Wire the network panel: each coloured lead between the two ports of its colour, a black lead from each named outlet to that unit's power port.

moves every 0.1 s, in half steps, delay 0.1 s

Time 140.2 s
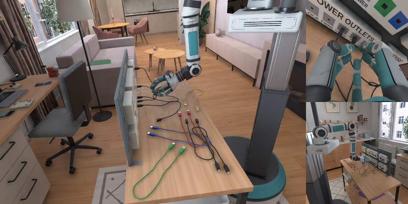C529 R494617494409541494506528596025t500479646i519494646m512516647r488516646l480494646e552490499

hold
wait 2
R520490497502494494500
R538480490504486489500
R541490481505480481500
R537508475506476477500
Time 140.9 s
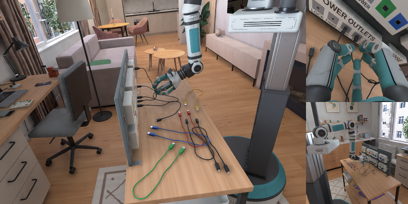C529 R497614493411545490503526596025t500479646i519494646m512516647r488516646l480494646e552485499

R532524469509474476500
R529534466509474476500
R528542465508474473500
R525548467508474473500
R522556470507476475500
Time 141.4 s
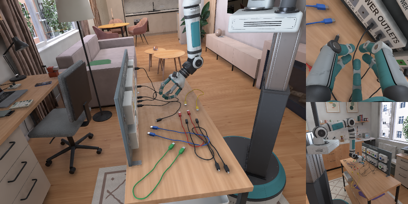C529 R506622484428565476486520597025t500479646i519494646m512516647r488516646l480494646e553480500

R518562473506476477500
R513560481504482482500
R508550490504490489500
R505528498502496494500
hold
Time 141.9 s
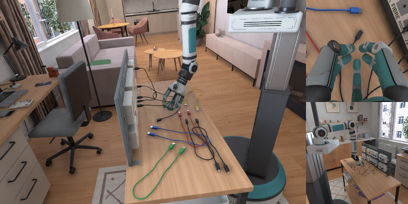C529 R510637478446578468472519594025t500479646i519494646m512516647r488516646l480494646e552488500

R502500501
hold
hold
hold
R488508491500502500500
R473516482500504500500
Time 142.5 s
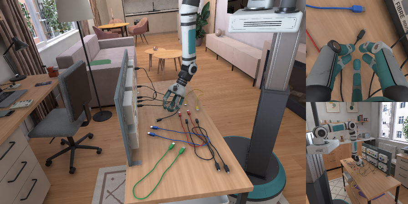C529 R510639477447579468472519594025t500479646i519494646m512516647r488516646l480494646e552489500

R465522474500506500500
R463526474500508500500
R470528478500508500500
R478526485
R486524491
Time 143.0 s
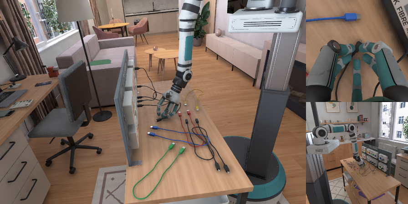C529 R501645471446579472478519596025t500479646i519494646m512516647r488516646l480494646e552496495

R493518495
R501510498
R500506500
Rr497501502l497500502
Rt500501500i499500500m499499500r498501502l498500502
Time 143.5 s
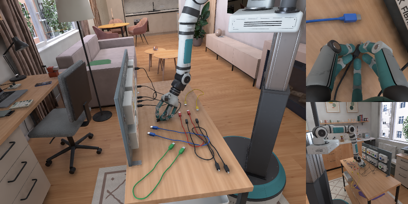C529 R499648470446579472478519596023t500479646i519494646m512516647r490515645l483493645e552500494

Rt500505500i496501500m497496500r500498502l501501502
Rl502502501
Rt500505500i495501500m497496500r501498501l502502501
Rt500502499i496501498m497496498r501498499l502502499
Rt500503498i495502497m497496497r501496498l503502498
Rt500503499i496502498m497496498l503503499
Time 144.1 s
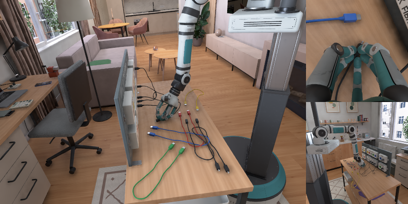C529 R499648470446579472478519596013t500485646i514495646m509512647r493512646l487494646e552500494

Ri497501499r501496499
R504498501
R502494501
R502492501l503503498
R502490501t500502499
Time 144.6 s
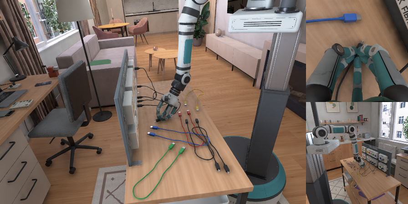C529 R499648470446579472478519596010t500487646i511496645m507510646r493512646l487494646e552499495

R502486501
R502480501
R502478501500502500500
R502472501
R503470499
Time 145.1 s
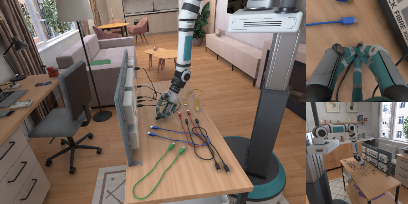C529 R499643470446579472478519596010t500487646i511496645m507510646r493512646l488494646e553495494

R502480501
hold
hold
hold
hold
R504480501
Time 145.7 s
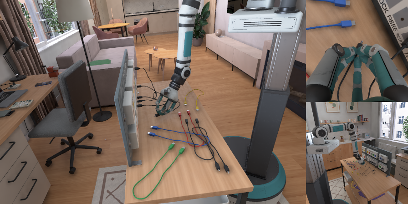C529 R499639470446579472479519596010t500487646i511496645m507510646r493512646l488494646e553491495

R504456501499502502500
R504434506499508502500
R509422510500512500500
R510410514500518500500
R510404521499522502500
